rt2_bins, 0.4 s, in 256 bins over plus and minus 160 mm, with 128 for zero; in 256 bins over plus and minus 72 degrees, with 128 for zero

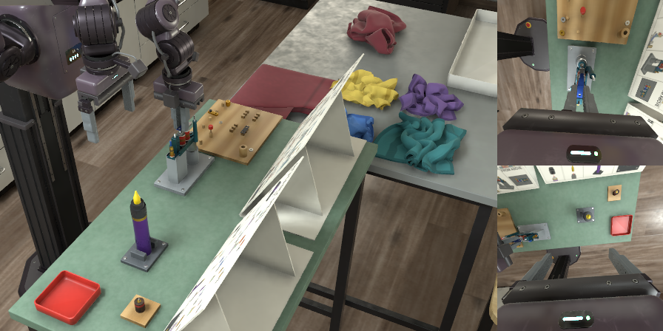R 442 -289 328, 0 0 -100, 0 -100 0, 110. L 438 -38 156, -1 1 -100, 100 1 -1, 11. Base. Camera 1134 -1083 1047, -34 69 -63, 90 44 0

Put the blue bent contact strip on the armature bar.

0 128 128 128 128 128 128 0 128 128 123 128 128 128 242 128 128 128
